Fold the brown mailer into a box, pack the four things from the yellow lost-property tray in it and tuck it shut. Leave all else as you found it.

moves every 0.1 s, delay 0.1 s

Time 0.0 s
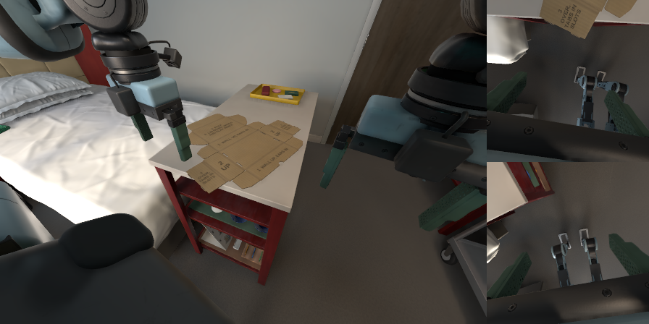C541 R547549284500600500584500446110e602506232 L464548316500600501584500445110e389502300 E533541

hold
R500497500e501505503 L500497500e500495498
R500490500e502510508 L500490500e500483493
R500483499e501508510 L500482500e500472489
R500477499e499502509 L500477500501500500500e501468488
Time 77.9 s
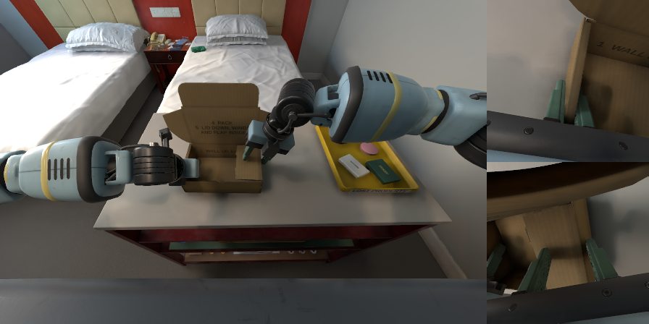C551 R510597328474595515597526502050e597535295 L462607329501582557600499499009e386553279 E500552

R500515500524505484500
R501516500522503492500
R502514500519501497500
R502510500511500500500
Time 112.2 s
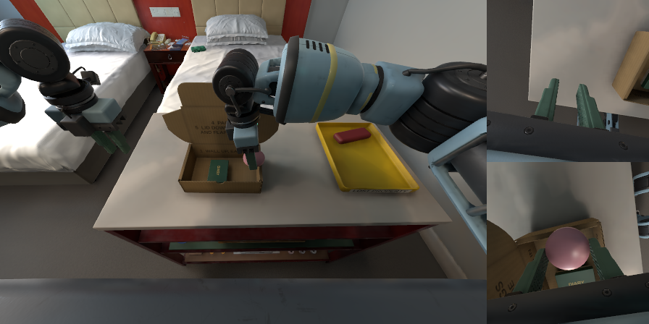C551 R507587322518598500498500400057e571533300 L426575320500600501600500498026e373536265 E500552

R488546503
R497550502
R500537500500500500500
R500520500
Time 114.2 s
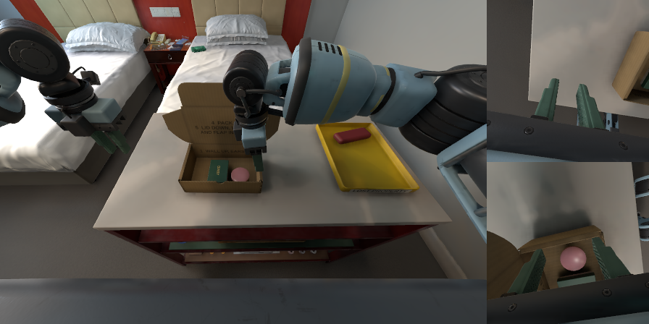C551 R514587322517598500499501400066e581532299 L426575320501600501600499498026e373536265 E500552

R552502503
R551502511499498500500
R547503520499495500500
R545503527500494500500
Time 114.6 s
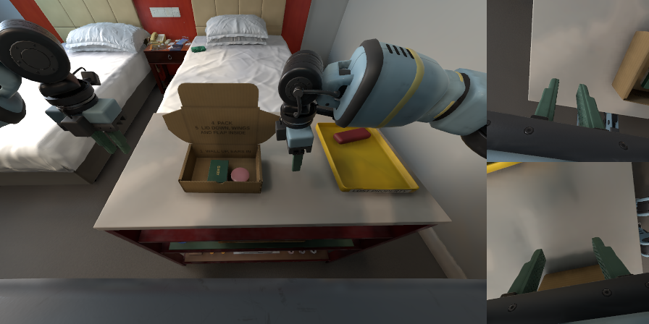C551 R540588323517599500500500400066e601533293 L426575320501600501600499498026e373537265 E500552

R543504531500494500500
R543504532500494500500
R542504532500494499500
R543504533501494499500e509499494
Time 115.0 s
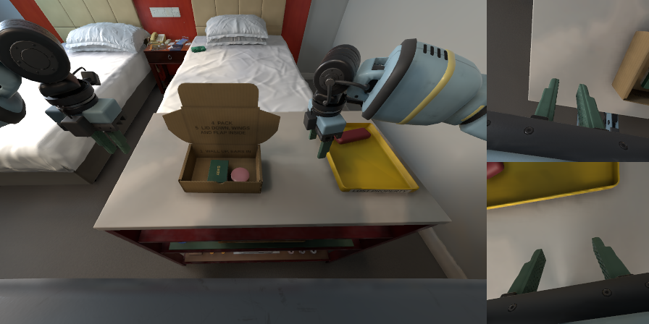C551 R559589336517599501509500400066e611535288 L426575320501600501600499498026e373537265 E500552

R542504532501494500500e506498496
R542503532500494500500
R542504532500494500500
R541505532501493500500
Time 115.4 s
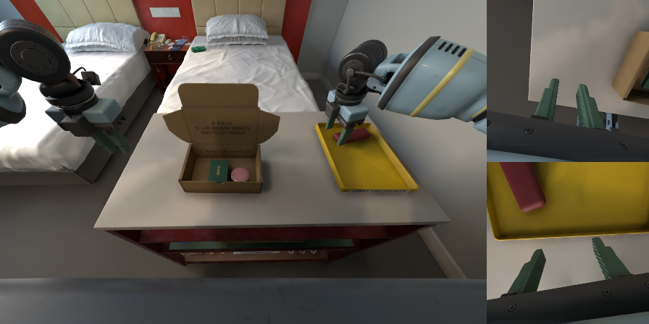C551 R578591351517599503518500402066e613535286 L426575320501600501600499498026e373537265 E500552

R542504533501493500500
R532503525500495500500
R514501511
hold
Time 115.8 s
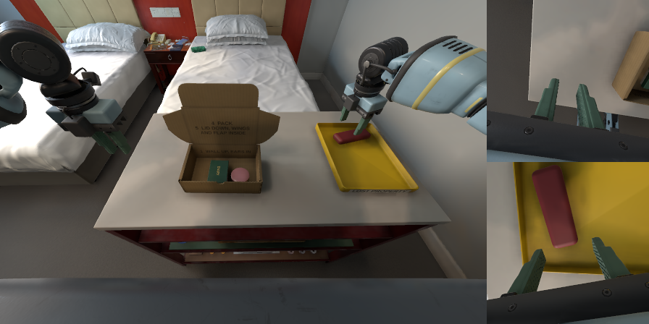C551 R595593364516599504527499404066e610537288 L426576320501600501600500498026e373537265 E500552

R499499501501500499500
hold
hold
hold
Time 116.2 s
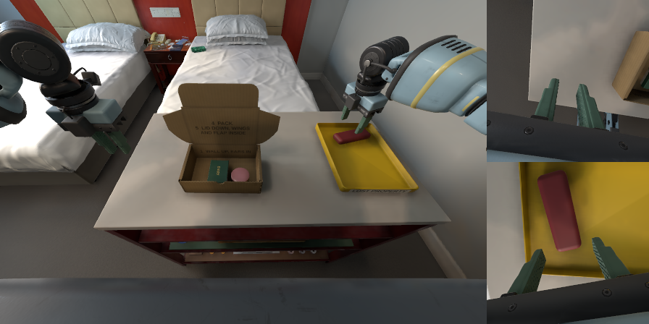C551 R596593365517598505527500404066e610537288 L426576320501600501600499498026e373537265 E500552

R508506502500500500503
R516512505
R519514506
R518514507
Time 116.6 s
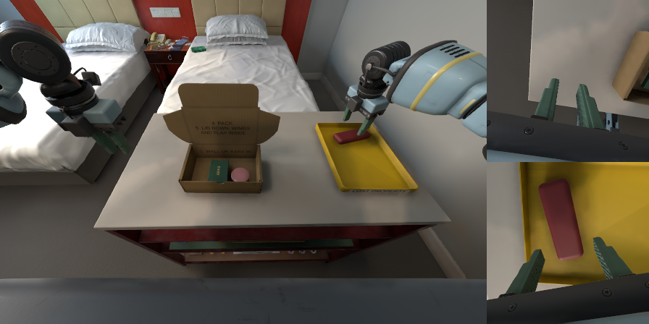C551 R600596366517598505527500404069e610538289 L426576320501600501600499498026e373537266 E500552

R515516506
R511519504
R507522502
R503522501
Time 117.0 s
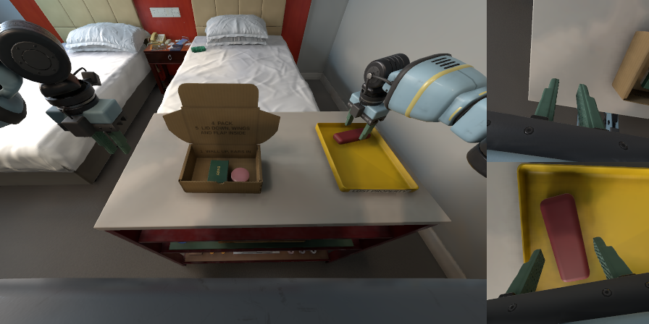C551 R606604368517598504527500404069e608542290 L426576320501600501600499498026e373537265 E500552

R501518500
R500513500
R500507500
hold
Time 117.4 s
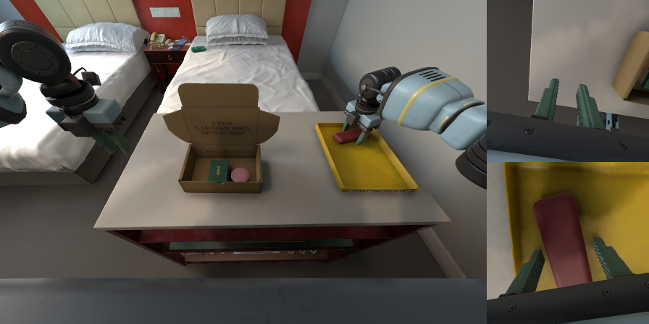C551 R607611368517598504527500404069e607546290 L426576320501600501600499498026e373537265 E500552

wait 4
R500499500
hold
hold
hold
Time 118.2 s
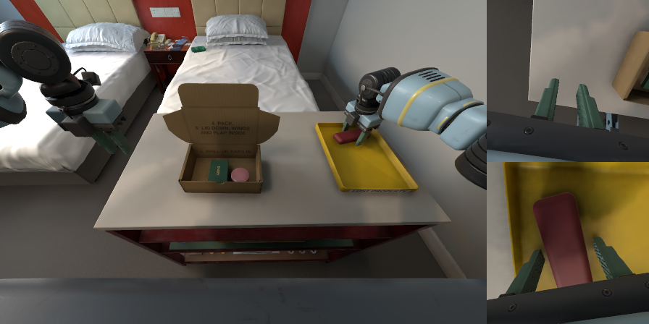C551 R607611368517598505527500404069e607546290 L426576320501600501600499498026e373537265 E500552

R500500500500501500494
hold
R500500500500500500494
hold
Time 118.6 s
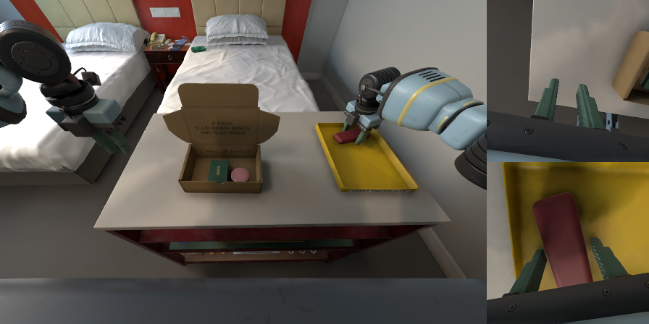C551 R607611368517598505526500404058e607546290 L426576320501600501600499498026e373537265 E500552

R500500500500500500494
hold
R500500500500500500494
hold
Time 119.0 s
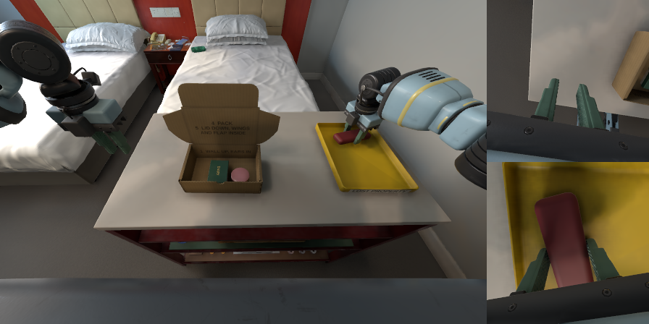C551 R607611368517598505527500404051e607546290 L426576320501600501600499498026e373537265 E500552

R500500500500500500494
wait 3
R499478500500502500500
R496457497500503500500
R484457488500504500500
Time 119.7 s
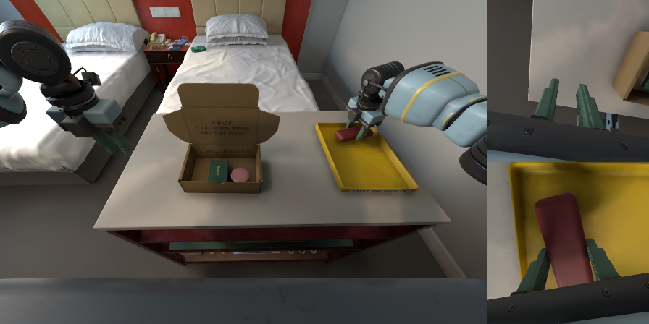C551 R606604368517598505525500403050e607544290 L426576320501600500600499498026e373537265 E500552

R472472479500505500500
R463484474500505500500
R459492471499505500500
R457496469499505501500
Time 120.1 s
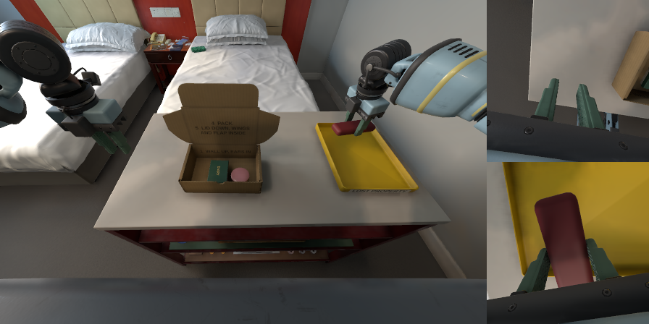C551 R596593361518598504519501402050e613537286 L426576320501600501600499498026e373537265 E500552

R457495469499504501500e503494498
R457495469499504500500
R456496470500505500500
R456495470500505500500
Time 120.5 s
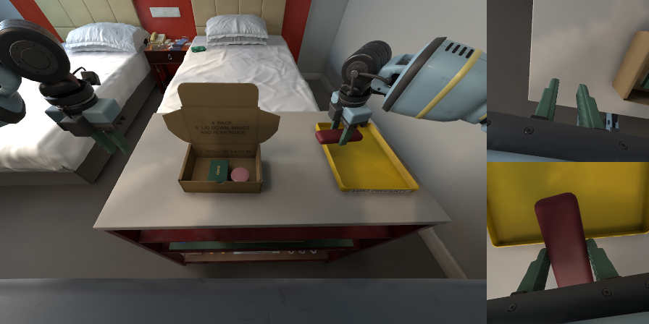C551 R575590345518598502511500401050e615535285 L426575320501600501600499498026e373537265 E500552

R457495470499504501500
R457495469499504501500
R457496470500504500500
R456496472500504500500
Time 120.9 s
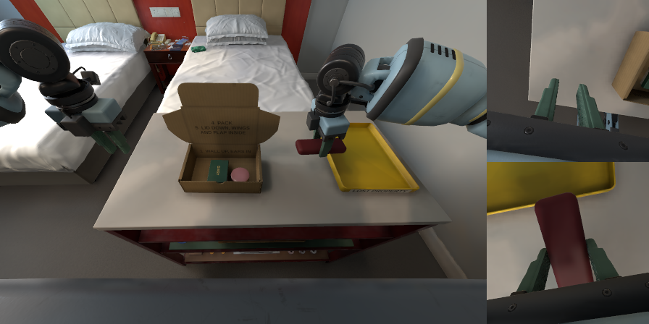C551 R558588333517599501505500400050e611534287 L426575320501600501600499498026e373536265 E500552

R455496475499505500500e476496513
R453497480499504500500e469494515
R450497486500502500500
R448499492
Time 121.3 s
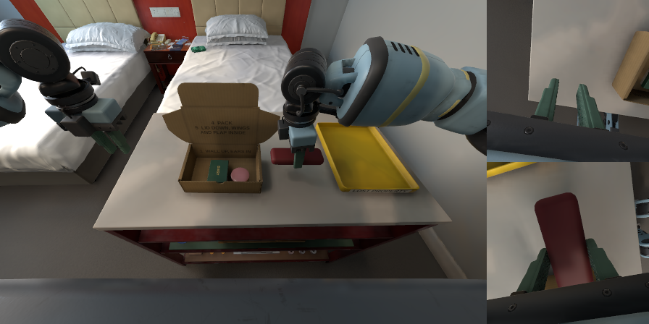C551 R538587322518598500499500400050e600532293 L426575320500600501600500498026e373536265 E500552

R448499498
R448500502
R448501504
R447501504
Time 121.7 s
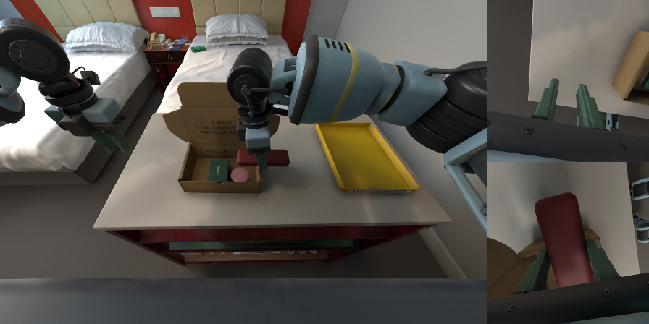C551 R512586321518598500498500400050e580532299 L426575320500600501600500498026e373536265 E500552

R449502504
R450506505
R455513505
R473529503
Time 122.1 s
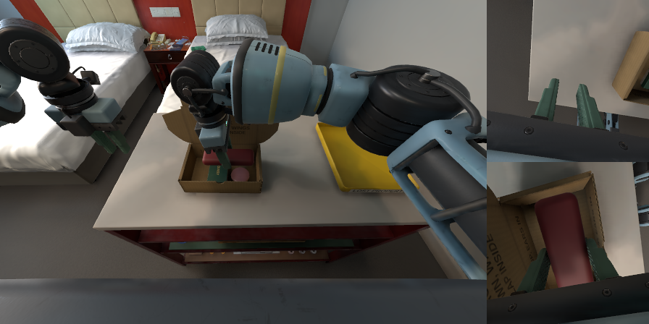C551 R490588322518598499498500400050e557533300 L426575320500600501600500498026e373536265 E500552

R490542502
R500536502
R501521501
R501508500
